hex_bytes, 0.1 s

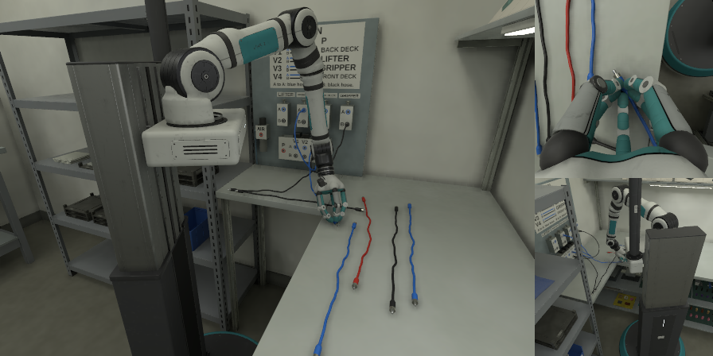R 220 511 891, 12 85 -52, -20 53 82, 11, tips 0 -14 147, 12 -4 147, 10 10 147, -9 10 147, -12 -4 147. Base. Camera 530, -1 37 93, 100 2 0

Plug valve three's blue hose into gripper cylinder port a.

7F47FD7F0800800800F0F800800800800800800800800800813807800800800800800800800
